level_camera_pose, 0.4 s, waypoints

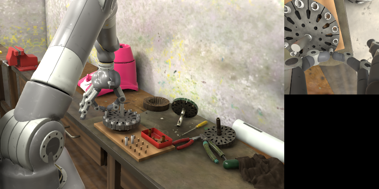R -121 537 1225, 0 100 0, -96 0 -28, 4, tips 0 -16 158, 30 95 176, 0 11 160, -30 94 176. Camera 611, 2 35 94, 100 -5 0
R470634556500600500404500472004t500500500i500500500m500500500r500500500

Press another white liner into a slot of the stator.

R470637556500600500404500472000t500506497m500492496
